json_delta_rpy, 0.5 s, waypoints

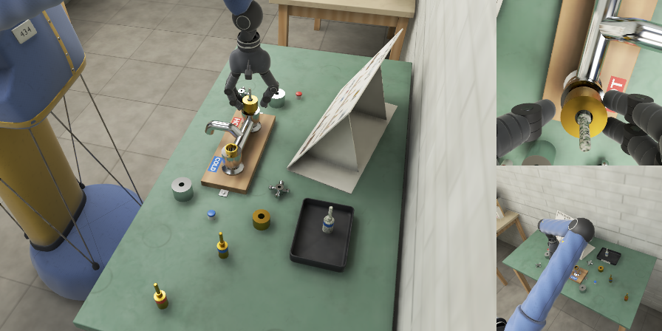R 763 7 119, 1 1 -100, -100 -9 -1, 47, tips 0 -36 177, 15 33 178, -15 34 178. Base. Camera 977 -978 894, -16 68 -72, 98 20 -3

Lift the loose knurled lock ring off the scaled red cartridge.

{"arm": {"position": {"x": -1.3, "y": -2.7, "z": -0.3}, "rotation": {"roll": 0.0, "pitch": 0.6, "yaw": -56.6}, "thumb": {"thumb_x": 0.0, "thumb_y": 0.1, "thumb_z": 0.4}, "index": {"index_x": 0.0, "index_y": 0.3, "index_z": 0.1}, "middle": {"middle_x": 0.0, "middle_y": 0.2, "middle_z": 0.0}}}
